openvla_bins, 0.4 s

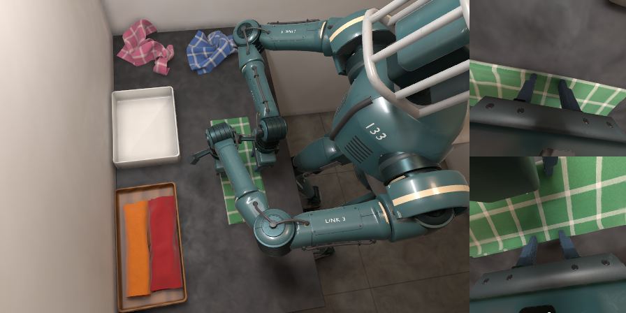R 67 16 1148, -16 42 89, -16 -90 40, 42. L -38 32 1134, 0 41 91, -16 -90 41, 43. Camera 1063, 6 -42 -91

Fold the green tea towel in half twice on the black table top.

128 130 132 128 128 128 98 128 130 133 128 128 128 101
